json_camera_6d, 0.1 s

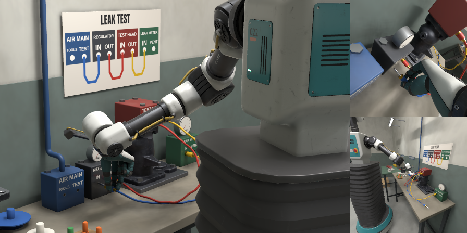R -173 198 1625, 0 98 22, 37 -20 91, 5, tips 24 37 124, 24 61 127, 6 52 124, -10 43 56, -22 42 51. Base. Camera 1411, 1 -97 -22
{"arm": {"position": [-0.173, 0.198, 1.625], "rotation": [-0.930, -0.081, 0.359, 0.368, -0.201, 0.908], "gripper": 0.005, "thumb": [0.024, 0.037, 0.124], "index": [0.024, 0.061, 0.127], "middle": [0.006, 0.052, 0.124], "ring": [-0.010, 0.043, 0.056], "little": [-0.022, 0.042, 0.051]}, "base": [0.000, 0.000, 0.000]}

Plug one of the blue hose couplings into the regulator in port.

{"arm": {"position": [-0.177, 0.198, 1.632], "rotation": [-0.932, -0.081, 0.353, 0.362, -0.205, 0.909], "gripper": 0.000, "thumb": [0.023, 0.084, 0.094], "index": [0.018, 0.029, 0.112], "middle": [0.004, 0.033, 0.112], "ring": [-0.010, 0.043, 0.056], "little": [-0.021, 0.041, 0.051]}, "base": [0.000, 0.000, 0.000]}
